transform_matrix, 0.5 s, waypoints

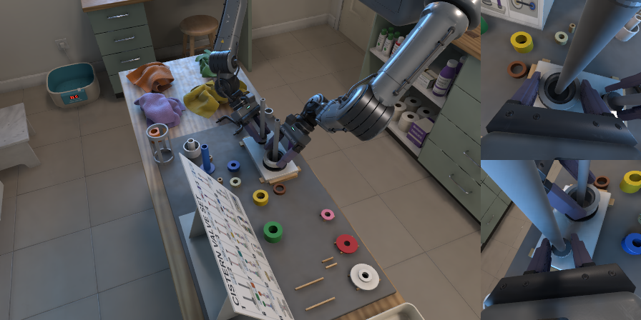R 371 -52 844, -36 63 -68, 87 50 0, 39. L 371 57 847, 73 6 -68, 9 -100 0, 74. Base. Camera 741 789 1697, -22 -65 -73, -94 35 -2
right matrix: -0.337 0.868 -0.365 0.371 0.594 0.497 0.632 -0.052 0.730 -0.004 -0.684 0.844; gripper: 0.039
left matrix: 0.679 0.086 0.729 0.371 0.061 -0.996 0.062 0.057 0.732 0.002 -0.681 0.847; gripper: 0.074
base: 0.000 0.000 0.000

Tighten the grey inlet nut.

right matrix: -0.251 0.928 -0.274 0.371 0.636 0.372 0.676 -0.052 0.730 -0.005 -0.683 0.844; gripper: 0.026
left matrix: 0.681 -0.053 0.731 0.371 -0.034 -0.999 -0.041 0.057 0.732 0.003 -0.681 0.846; gripper: 0.066
